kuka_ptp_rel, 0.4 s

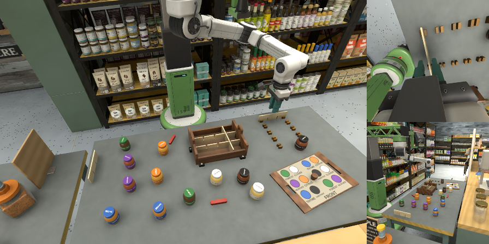R joints -117 73 99 100 -72 -85 -76, 527 383 76, -1 0 -100, 100 0 -1, 22. Torso joints 507. Base. Camera 1214 -148 689, -75 9 -66, 17 98 -7

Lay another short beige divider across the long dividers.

PTP_REL {A1 -0.05, A2 -0.09, A3 0.04, A4 -0.26, A5 0.08, A6 0.10, A7 0.28}
